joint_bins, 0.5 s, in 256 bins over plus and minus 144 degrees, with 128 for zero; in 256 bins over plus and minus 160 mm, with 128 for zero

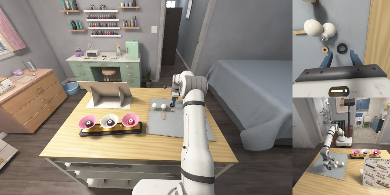R joints 5 52 68 0 60 -90, 736 -61 882, -1 0 -100, 100 -9 0, 56. Torso joints 471. Base. Camera 9 153 1514, 78 2 -63, 3 -100 0

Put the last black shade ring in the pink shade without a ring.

128 130 128 128 126 128 129 128 128 128 128
